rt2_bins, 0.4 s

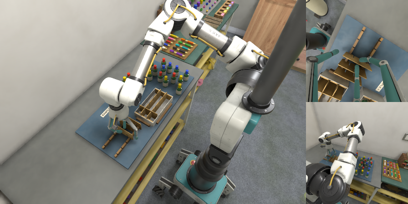R 418 210 884, 0 0 -100, 100 9 0, 56, tips 0 -74 200, 13 8 200, -13 7 200. Base. Camera 45 449 1666, 38 -47 -80, -78 -62 0

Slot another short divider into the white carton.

0 128 128 128 128 128 128 200 128 128 128 117 122 125 138 122 125 128 128 128
